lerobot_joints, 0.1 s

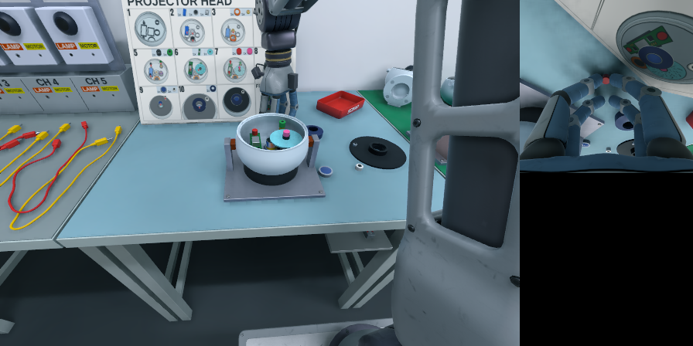R joints -12 22 94 -3 70 62, 825 96 778, -8 -7 -99, 66 -75 0, 8, tips 19 -12 147, 18 12 146, -18 11 146, -18 -10 146. Torso joints 95. Base. Head -4 43. Camera 317 184 1071, 73 -5 -68, -7 -100 0
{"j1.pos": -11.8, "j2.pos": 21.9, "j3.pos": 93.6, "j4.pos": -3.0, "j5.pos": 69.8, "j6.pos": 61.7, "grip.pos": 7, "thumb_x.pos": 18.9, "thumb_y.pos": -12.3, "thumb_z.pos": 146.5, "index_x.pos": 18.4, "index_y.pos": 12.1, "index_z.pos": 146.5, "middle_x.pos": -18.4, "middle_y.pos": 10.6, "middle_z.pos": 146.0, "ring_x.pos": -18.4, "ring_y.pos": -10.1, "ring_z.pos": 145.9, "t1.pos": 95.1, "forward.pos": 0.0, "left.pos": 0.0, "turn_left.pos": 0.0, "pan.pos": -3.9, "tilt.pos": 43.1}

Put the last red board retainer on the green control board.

{"j1.pos": -11.8, "j2.pos": 21.9, "j3.pos": 93.6, "j4.pos": -3.0, "j5.pos": 69.8, "j6.pos": 61.7, "grip.pos": 0, "thumb_x.pos": 18.9, "thumb_y.pos": -9.8, "thumb_z.pos": 145.7, "index_x.pos": 18.4, "index_y.pos": 7.6, "index_z.pos": 144.9, "middle_x.pos": -18.4, "middle_y.pos": 8.8, "middle_z.pos": 145.3, "ring_x.pos": -18.4, "ring_y.pos": -8.0, "ring_z.pos": 144.7, "t1.pos": 95.1, "forward.pos": 0.0, "left.pos": 0.0, "turn_left.pos": 0.0, "pan.pos": -4.0, "tilt.pos": 43.1}
